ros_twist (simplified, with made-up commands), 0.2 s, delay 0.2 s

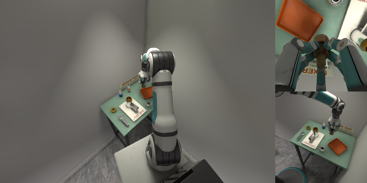R 630 -221 237, -1 1 -100, 44 90 0, 24, tips 0 -20 147, 20 -6 147, 11 17 147, -12 16 146, -19 -6 147. Base. Head -26 47. Camera 15 150 887, 61 -30 -74, -44 -90 0

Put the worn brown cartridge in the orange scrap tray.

twist: {linear: {x: 0.035, y: -0.145, z: -0.116}, angular: {x: 0.04, y: 0.00, z: -0.42}}
gripper: {position: 0.009}
thumb: {thumb_x: 0.000, thumb_y: 0.000, thumb_z: 0.000}
index: {index_x: 0.000, index_y: 0.000, index_z: 0.000}
middle: {middle_x: 0.000, middle_y: 0.000, middle_z: 0.000}
ring: {ring_x: 0.000, ring_y: 0.000, ring_z: 0.000}
little: {little_x: 0.000, little_y: 0.000, little_z: 0.000}
cmd_vel: {linear: {x: 0.000, y: 0.000}, angular: {z: 0.00}}
head: {pan: 0.00, tilt: 0.00}
